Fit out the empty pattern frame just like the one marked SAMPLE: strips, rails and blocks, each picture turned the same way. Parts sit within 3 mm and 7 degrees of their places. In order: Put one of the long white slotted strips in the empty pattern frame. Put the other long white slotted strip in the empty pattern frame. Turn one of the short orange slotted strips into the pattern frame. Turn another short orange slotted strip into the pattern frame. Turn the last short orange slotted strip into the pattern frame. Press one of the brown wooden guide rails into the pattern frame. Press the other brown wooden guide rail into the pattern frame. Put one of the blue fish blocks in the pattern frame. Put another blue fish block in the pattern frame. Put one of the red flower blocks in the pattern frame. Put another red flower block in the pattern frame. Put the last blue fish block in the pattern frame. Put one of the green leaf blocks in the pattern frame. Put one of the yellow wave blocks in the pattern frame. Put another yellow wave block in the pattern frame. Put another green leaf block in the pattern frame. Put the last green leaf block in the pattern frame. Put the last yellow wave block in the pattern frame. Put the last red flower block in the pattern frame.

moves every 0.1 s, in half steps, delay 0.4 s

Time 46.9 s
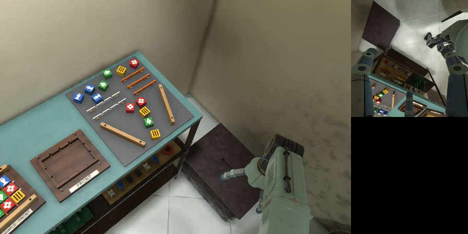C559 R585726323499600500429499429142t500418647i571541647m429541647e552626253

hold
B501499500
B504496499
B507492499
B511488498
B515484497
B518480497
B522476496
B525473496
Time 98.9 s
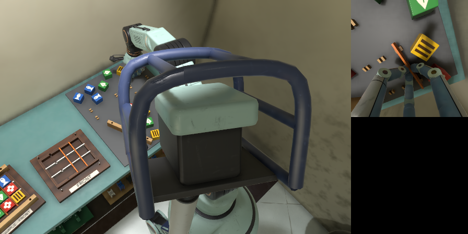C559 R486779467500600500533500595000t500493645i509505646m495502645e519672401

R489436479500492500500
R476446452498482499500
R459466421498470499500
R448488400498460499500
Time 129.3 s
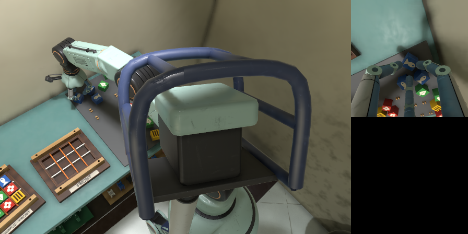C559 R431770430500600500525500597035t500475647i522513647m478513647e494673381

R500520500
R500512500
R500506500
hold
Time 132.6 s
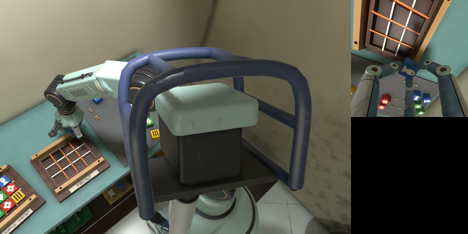C559 R437762379500600501436499577035t500475646i523512646m478512646e501646356

hold
hold
R497504500497498498500
R496508502495496496500
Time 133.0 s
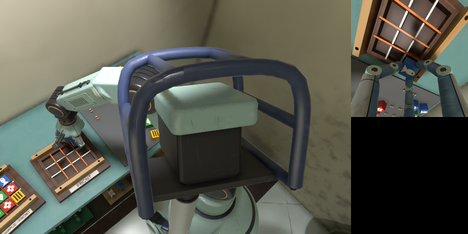C559 R437767376500600500433500574035t500475646i523512646m478512646e499648355

R497510500497498498500
R500510500i488496496m511496497
R500508500
R500508500
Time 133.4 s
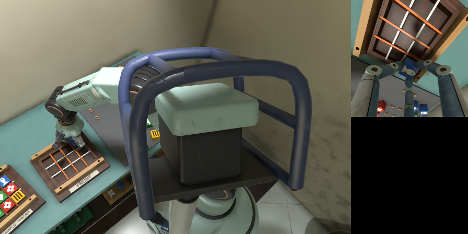C559 R437768376502600498432503573035t500475646i523512646m478512646e498649356

R500510500
R500510500m512495495
R500506500
hold
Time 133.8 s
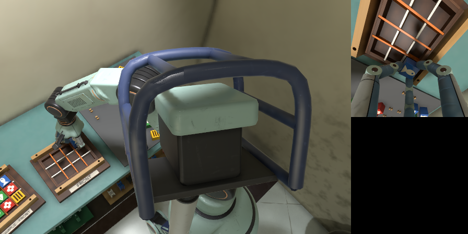C559 R437770376502600498432503573035t500476646i522513646m477513647e497650356

hold
hold
R500506500t500503499i494497498m506498498
R500512500t500501500i499500500m501500500
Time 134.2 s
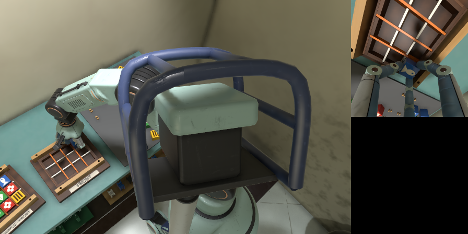C559 R437771376502600498432503573035t500476646i522513646m477513646e497651357

R500510500t500498500i502501500m498501500
R500506500t500496500i503502500m497502500
R500502500t500495500i504502500m496502500
R500496500i503502500m496502500
R500480500i503502500m496502500
R501464506t500499500i501501500
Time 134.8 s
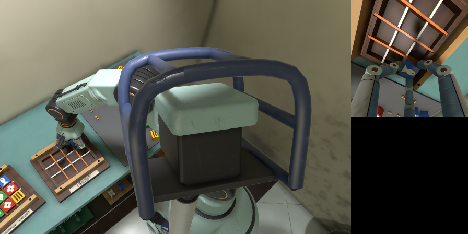C559 R437773376502600498432503573038t500474646i524514647m476513646e496652357

R507458533500508500500t500498500m499501500
R513460562500516500500
R519476587500520500500
R523492603502524501500
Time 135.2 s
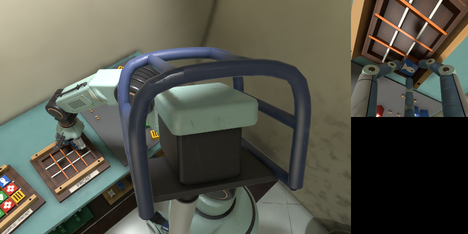C559 R437769377502600498432503573047t500470646i528516646m472515646e498650356

R523500608503526500500
R523500608503526500500
R524500611503528500500
R522500610502528501500
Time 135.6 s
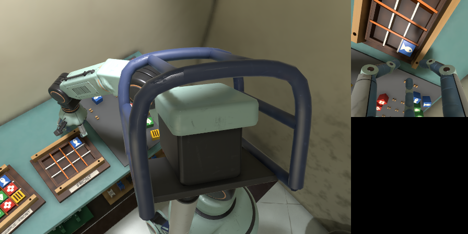C559 R440763391501600498441503581048t500468646i528516646m472516646e502649363

R521510599503524502500
R519518585504520501500
R512528557503514500500
R505532526
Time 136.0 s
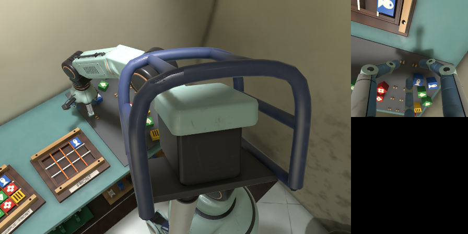C559 R446763415501600498459502591048t500468646i528516646m472516646e504655374

R501522508
R500508503502500501500
hold
hold
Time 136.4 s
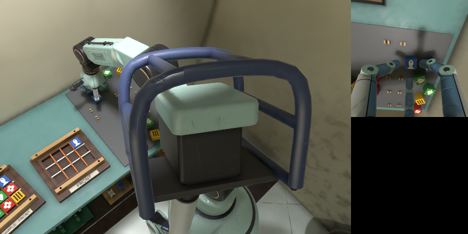C559 R449769431500600499471501596048t500468646i528516646m472516646e503661381

R500510497500502500500t500496500i503501500m497502500
R500522497500504500500
R500528497
R498526499i501501500
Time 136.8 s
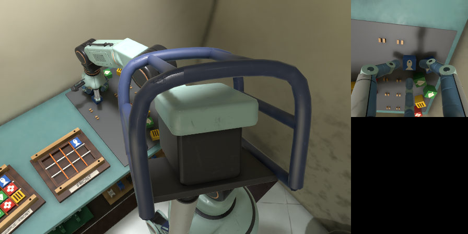C559 R449770431500600500471500596048t500468646i528516646m472516646e503661381

R500520500
R500512500
R500506500
hold
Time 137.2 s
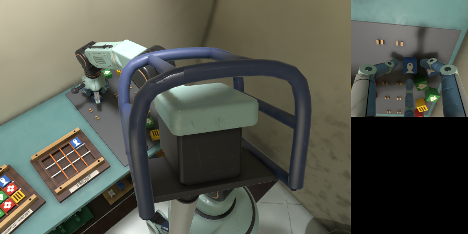C559 R449775431500600500473500596055t500464646i530517646m469518646e502664382

hold
hold
Rt500511500i490494500m510495500
hold
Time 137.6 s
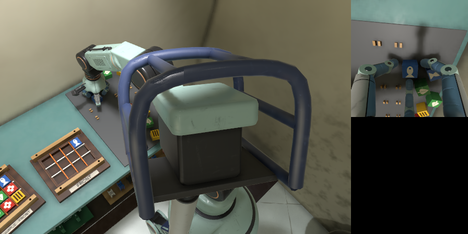C559 R449777431500600500473500596055t500464646i531518646m469518646e502665382

Rt500511500i491494500m510494500
Rt500502500i497498499m503498499
Rt500504498i493495496m505497497
hold
hold
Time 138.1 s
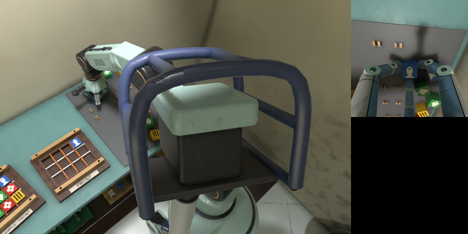C559 R449777431500600500473500596037t500474647i523514647m478513647e502665382

R500496500t500505498i495496498
R500482500
R500462500
R501444496
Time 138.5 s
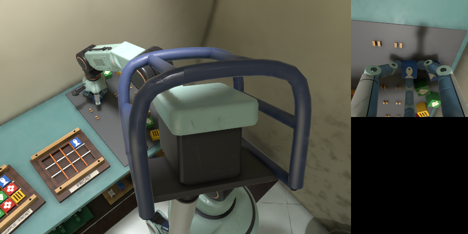C559 R449777431500600500473500596036t500473646i522513646m478512645e502665382

R498430489500496500500
R492438464500482500500
R484460428501464498500
R479480399500452497500i495495498m504498499
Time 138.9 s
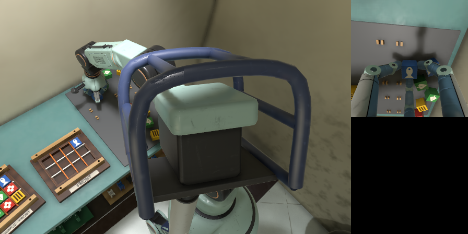C559 R449769430500600500473500596036t500473646i523514646m478512645e504661380

R474492385498446499500
R474498382498444499500t500506498i493493497m505498498
R476500383500444500500t500505498i494494497
R474500382500444500500i495495498m503498499
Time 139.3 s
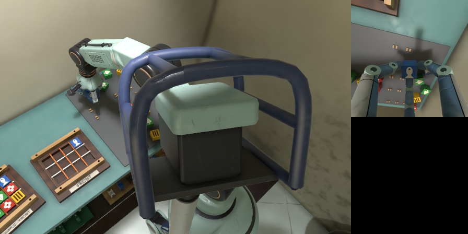C559 R446760416500600501451500587036t500473646i523513646m478512645e505652372

R474500382498444499500i494495497m503498499
R475500381498442499500
R475500381497442500500t500506498i493494497m504498499
R475500381497444500500t500507498i492494497m505497498
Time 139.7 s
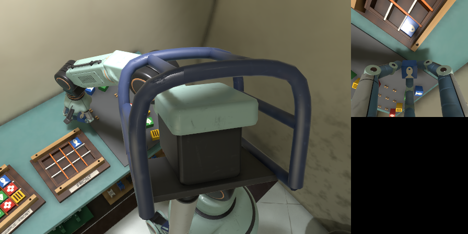C559 R440760391500600501419499559036t500473646i523513646m479513645e504646360

R477500382498444499500t500508497i491493496m506496497
R476504386500446500500
R477512397499452502500t500507498i493493497m505497499
R484524422497462500500t500507497i491493496m506497498
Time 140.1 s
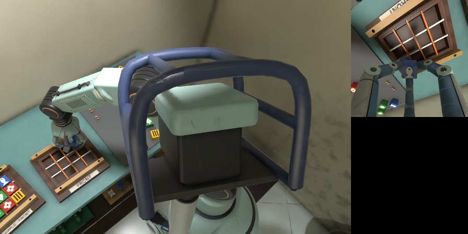C559 R434760365500600500402500520036t500473646i523513646m479512645e501644349

R490538457498478499500
R496534482t500506498i493494497m504497499
R499518494499498502500t500505498i494494497m503498499
Rt500506498i493494497m504497498
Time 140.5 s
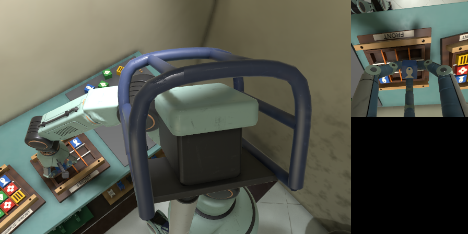C559 R429762343500600500401500483036t500474646i523513646m479512645e497646340

Rt500507498i492493497m506497498
Rt500508497
R499502502500500497500
R497506500498502493500t500506498i493494497m504497499
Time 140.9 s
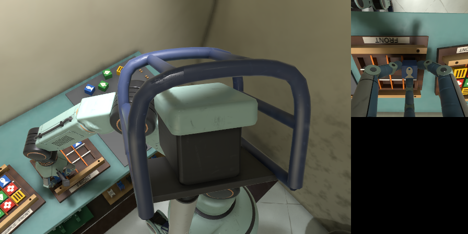C559 R429767341500600500402500479036t500473646i523513646m479512646e495648340

R497510500498502493500t500505498i495494497m502498499
R500512500
R500510500
R500510500i494494498
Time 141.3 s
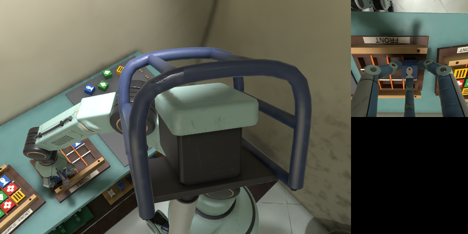C559 R429768341503600499402503480036t500474646i523513646m479512646e493649340

R500510500t500507498i493494497m504497498
R500510500t500508498i492493497m505496498
R500508500t500508497i491493496
hold
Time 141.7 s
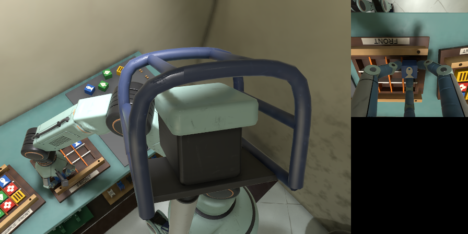C559 R428770341503600499402503480036t500473646i523513646m478512646e492651340

Rt500505498i495495498m502499500
hold
Rt500506498i494494497m503498499
R500502500t500503499i497497499m502499499
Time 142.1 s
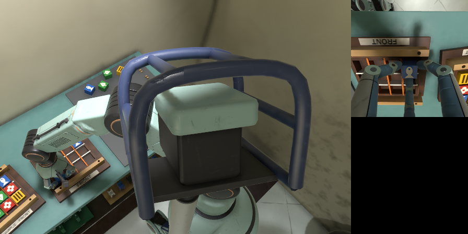C559 R428772341503600499402503480035t500474646i523513646m479512645e491651340

R500508500t500501500i499500500m500500499
R500510500t500498500i502501500m498501500
R500506500t500496500i503501500m497502500
hold
